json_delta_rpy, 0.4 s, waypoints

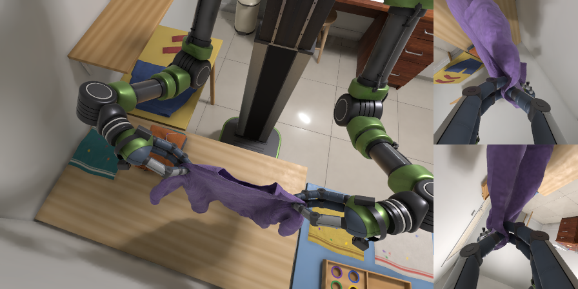R 598 -168 588, 0 84 -54, -80 -32 -50, 0, tips 0 -5 146, 12 4 147, -12 6 148. L 600 106 587, -1 -86 -51, 79 -33 53, 0, tips 0 5 146, 12 -6 148, -12 -7 147. Base. Camera 727 -52 1081, -39 -11 -91, -30 95 1

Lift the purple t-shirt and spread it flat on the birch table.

{"right": {"position": {"x": 101.7, "y": 8.5, "z": -39.6}, "rotation": {"roll": -1.4, "pitch": 0.8, "yaw": -10.2}, "thumb": {"thumb_x": 0.0, "thumb_y": 24.2, "thumb_z": -14.5}, "index": {"index_x": 0.0, "index_y": -18.5, "index_z": -10.2}, "middle": {"middle_x": 0.0, "middle_y": -20.7, "middle_z": -10.8}}, "left": {"position": {"x": 100.7, "y": 13.3, "z": -39.6}, "rotation": {"roll": 2.8, "pitch": 1.8, "yaw": 11.3}, "thumb": {"thumb_x": 0.0, "thumb_y": -25.3, "thumb_z": -15.1}, "index": {"index_x": 0.0, "index_y": 20.1, "index_z": -10.4}, "middle": {"middle_x": 0.0, "middle_y": 19.5, "middle_z": -10.4}}}
